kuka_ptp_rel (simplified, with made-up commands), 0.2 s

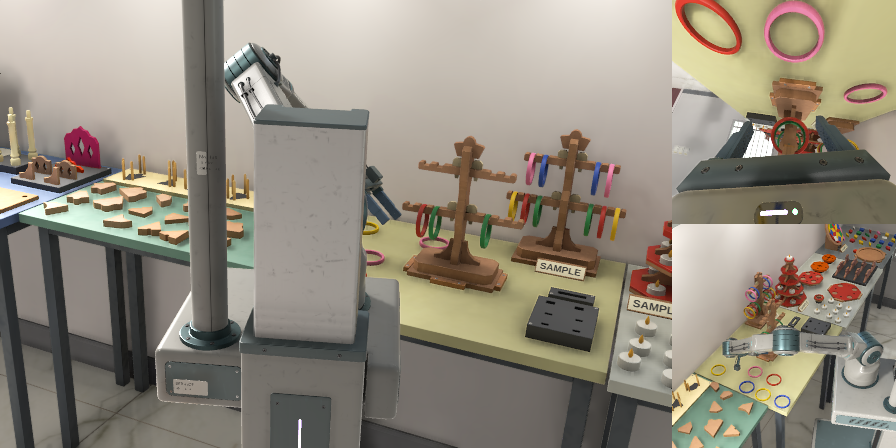R joints -34 63 -47 88 -4 65 101, 555 -110 115, -36 -68 -64, 93 -29 -22, 90. Torso joints 512. Base. Camera -1018 -86 692, 93 6 -36, 8 -100 4

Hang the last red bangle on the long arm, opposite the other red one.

PTP_REL {A1 -2.62, A2 -5.18, A3 1.79, A4 9.17, A5 3.92, A6 -8.59, A7 1.66}
GRIP(86.6)
